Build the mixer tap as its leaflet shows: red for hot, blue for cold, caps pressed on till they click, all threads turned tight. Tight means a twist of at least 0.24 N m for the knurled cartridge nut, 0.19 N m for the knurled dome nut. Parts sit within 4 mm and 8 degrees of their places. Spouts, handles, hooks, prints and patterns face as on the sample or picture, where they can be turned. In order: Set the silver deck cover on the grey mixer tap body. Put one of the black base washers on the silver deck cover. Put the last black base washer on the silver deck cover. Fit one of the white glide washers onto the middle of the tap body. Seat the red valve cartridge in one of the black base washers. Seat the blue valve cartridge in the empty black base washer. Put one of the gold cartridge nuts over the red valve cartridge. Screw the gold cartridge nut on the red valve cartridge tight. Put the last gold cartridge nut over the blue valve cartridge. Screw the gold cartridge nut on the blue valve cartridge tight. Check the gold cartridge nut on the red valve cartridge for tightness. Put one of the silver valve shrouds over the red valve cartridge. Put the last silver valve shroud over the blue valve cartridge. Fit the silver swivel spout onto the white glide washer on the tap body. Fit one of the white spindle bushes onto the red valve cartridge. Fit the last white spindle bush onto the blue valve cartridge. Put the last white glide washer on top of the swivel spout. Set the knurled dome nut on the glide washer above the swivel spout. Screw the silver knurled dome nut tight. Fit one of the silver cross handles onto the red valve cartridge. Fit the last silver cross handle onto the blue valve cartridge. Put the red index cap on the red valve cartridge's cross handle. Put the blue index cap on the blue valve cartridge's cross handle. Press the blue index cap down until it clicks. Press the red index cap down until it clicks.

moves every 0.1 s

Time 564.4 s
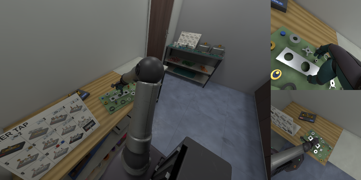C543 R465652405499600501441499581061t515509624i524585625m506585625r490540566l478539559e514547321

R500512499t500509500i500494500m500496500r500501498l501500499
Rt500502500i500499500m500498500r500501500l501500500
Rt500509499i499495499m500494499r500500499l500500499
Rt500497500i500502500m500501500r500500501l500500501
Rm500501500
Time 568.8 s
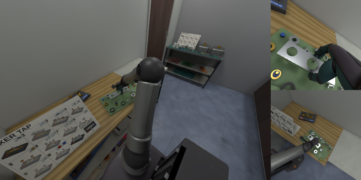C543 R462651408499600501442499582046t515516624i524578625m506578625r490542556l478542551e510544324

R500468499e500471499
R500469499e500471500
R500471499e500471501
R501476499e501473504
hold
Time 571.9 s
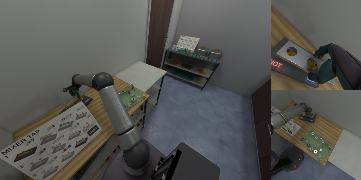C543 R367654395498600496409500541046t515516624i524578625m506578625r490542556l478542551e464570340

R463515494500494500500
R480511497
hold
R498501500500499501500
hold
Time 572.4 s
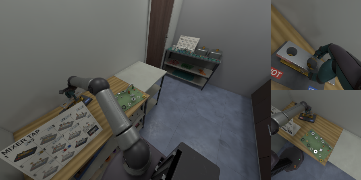C543 R360658394498600495407500537046t515516624i524578625m506578625r490542556l478542551e457579341

hold
hold
R502502500500501500500
R502506501
R502514501
R502520500
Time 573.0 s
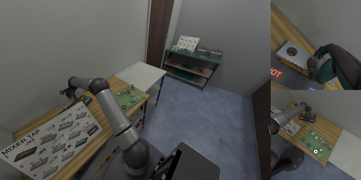C543 R360660395498600495407500538046t515516624i524578625m506578625r490542556l478542551e457580342

R501521500
R502517500
R501510500
hold
hold
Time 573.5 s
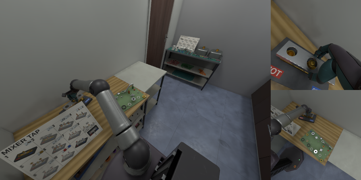C543 R360666395498600495407500538046t515516624i524578625m506578625r490542556l478542551e456583343

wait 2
R501499499
R501500499
R501502499
R501504499
R501505499
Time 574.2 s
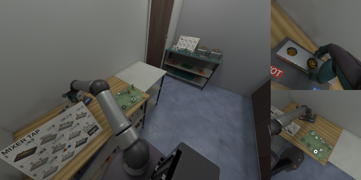C543 R360667395498600495407500538046t515516624i524578625m506578625r490542556l478542551e456583343

R501506500
R501506500
R501506500
R501506500
R501506499
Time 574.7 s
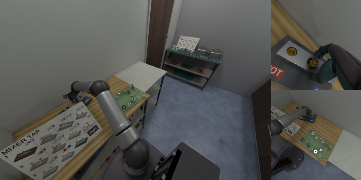C543 R360670395498600495407500538046t515516624i524578625m506578625r490542556l478542551e456585343

R501507499t503530492r500501500l500500499
R501507499
R501507500
R501506500
R501506500
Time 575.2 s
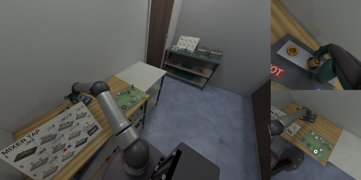C543 R360673395498600495407500538046t516516624i524578625m506578625r490543556l478542551e455586344

R501506499
R501506499
R501506499
R501507500
R501507500
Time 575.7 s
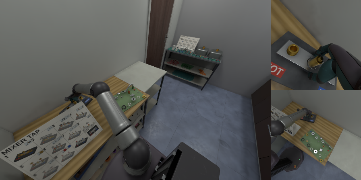C543 R360676395498600495407500538046t516516624i524578625m506578625r490543556l478542551e455588344

R501506500
hold
hold
R502500499499501500500
hold
hold
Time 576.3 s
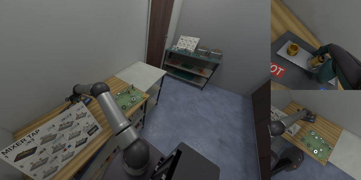C543 R360678395498600495408500538046t516516624i524578625m506578625r490543556l478542551e455589345

R501500500500500500500
Rt501515498i499492499m500492499
Rt499500500i500499500m500499500
Rt500498500i500502500m500502500
R501500499t500497500i500505500m500504500
Rt500492500i500509500m500509500r500499502l500499501
Ri500506500m500509500r500500504l501498505
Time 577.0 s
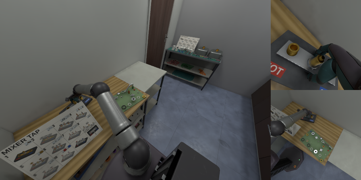C543 R360678395498600495408500538053t515512625i524581625m506580625r490543556l478541551e455589345

Rt500497500i500502500m500509500r500499504l501499504
Rr500499503l501498504
R501495500r500497504l501499504
R501487499t500501500r500498504
R501471499m500498500l500501503
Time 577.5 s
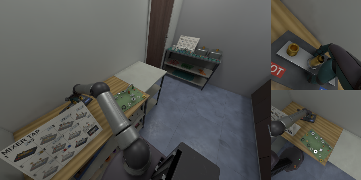C543 R360677395498600495408500538065t515508625i524585625m506590625r490540563l479539558e455588345

R501453499m500496500r500500502l500500501
R508443497500499500500m500496500r500500502l500500501
R521443494500497500500m500497500
R538454489501495500500
R554469485501494500500
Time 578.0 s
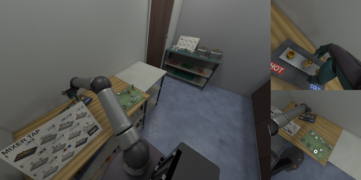C543 R365658393498600495407500536062t515508625i524585625m506585625r490540566l478539559e461575342

R564482482501493500500
R569491481501492500500
R570497480501491500500
R570500480501491500500
R570503479501491500500
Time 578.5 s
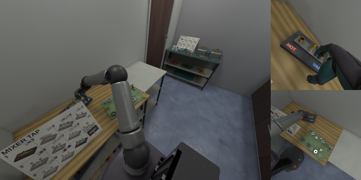C543 R390654387498600497404499526062t515508625i524585625m506585625r490540566l478539559e484561341

R570504479500492500500
R570506479500492500500
R570508480500492499500
R570511480501492500500
R569513480501492500500
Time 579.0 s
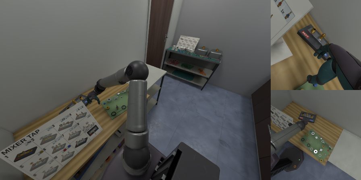C543 R417657379498600498401499516062t515508625i524585625m506585625r490540566l478539559e507555339

R569516480501492500500
R567518480501491500500
R565524481501492500500
R562531482501492500500
R551534484500493500500
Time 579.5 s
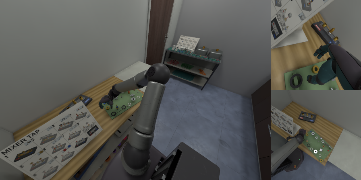C543 R443665372498600500400498505062t515508625i524585625m506585625r490540566l478539559e529558337

R536532488500495500500
R520524493500497500500
R509515497
hold
hold
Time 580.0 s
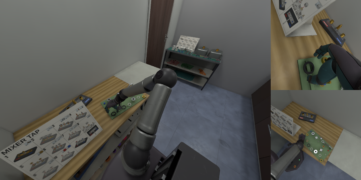C543 R450673368498600500400498500062t515508625i524585625m506585625r490540566l478539559e534563338

hold
hold
R501502499t500504500i500496500m500497500
R501504499t500506500r500500499
R501506499t500503500r500501500
R500507499500499500500t500509499i499495499m500495499r500501499l500500499
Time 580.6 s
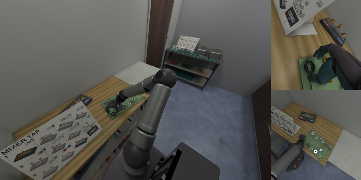C543 R450675368498600500400498500055t515513625i524582625m506582625r490540566l478539559e535564338

R500507500t500499500i499500500m500499500r500500501l501500500
R500508500i500501500
R501510500l500500501
R501512499
R501513499
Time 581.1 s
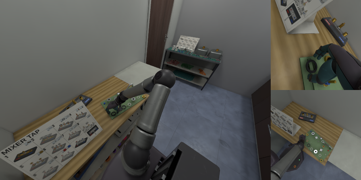C543 R451678368498600500400498499054t515512625i524581625m506581625r490540567l478539560e535566341

R500513499
R500509499
hold
hold
hold
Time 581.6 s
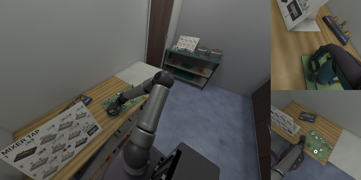C543 R451682368498600500400498499054t515512625i524581625m506581625r490540567l478539560e535569343

hold
Rt500505500i500495500m500495500
R500500500
Rt500505500i500495500m500495500
Rt500504500i500500501m500495500
Rt499504500i500501500m500495500
Rt499505500m500495500
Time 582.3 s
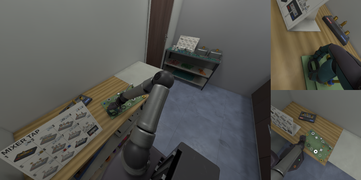C543 R451682368498600500400498499044t516517625i524578626m506573625r490540567l478539560e534569343

Rt500501499i500498499m500501500
Rt500505499i500496500m500499500r500500499l501500499
Rt500510499i500494500m500496499r500500497l501500497
Rt500511498i500494499m500493498
R501496499r500500497l501500497
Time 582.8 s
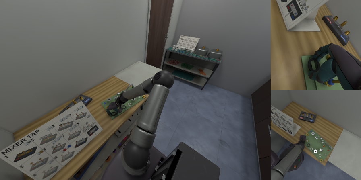C543 R450682368498600500400498499039t516520624i524575625m506574626r490540564l479539558e534569343

R501491499t500508499i499495500m500492498r500500497l501501497
R501484499t500509499i499494500m500491498r500500497
R500479499t500510499r500500497l500500498
R500477499t500512498i500496499r500500497l500500498
R500477499i500497499m500493498l500500498
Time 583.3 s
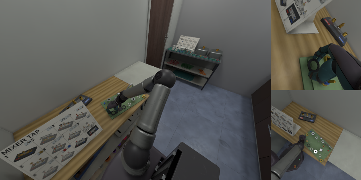C543 R450676368498600500400498499038t515519625i523573625m506572625r490540560l479540554e535565340

R500482498r500501498l500501498
R500488498
hold
Rr500501499l500501499
hold
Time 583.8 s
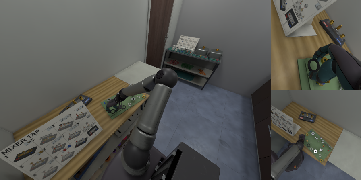C543 R450672368498600500400498499038t515519625i524573625m506572625r490541557l478541551e535562337

hold
R498491500500501500500t501512498r499501499
R494481500
R480468501500503500500
R465460501500505500500
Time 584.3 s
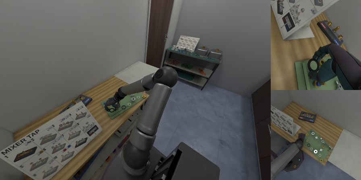C543 R447666368498600500400498501038t516519625i524573625m506572625r490542556l478541551e533559335

R449459502500507500500
R438464502500508500500
R431471503500508500500
R428477503501508500500
R427482504501508500500
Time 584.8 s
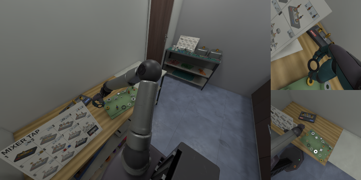C543 R425655371499600500401499512038t516519625i524573625m506572625r490542556l478541551e517552334

R426486503501509500500
R425489504501509501500
R425493503500509501500
R425496503500508501500
R425499503500508500500
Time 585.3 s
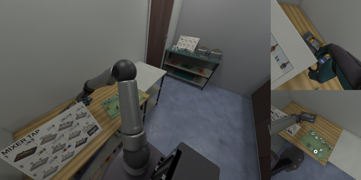C543 R396652373499600499403499523038t516519625i524573625m506572625r490542556l478541551e492552334

R425502504501508500500
R426506503501509500500
R427511503501509501500
R428517503501509501500
R432526504501508501500
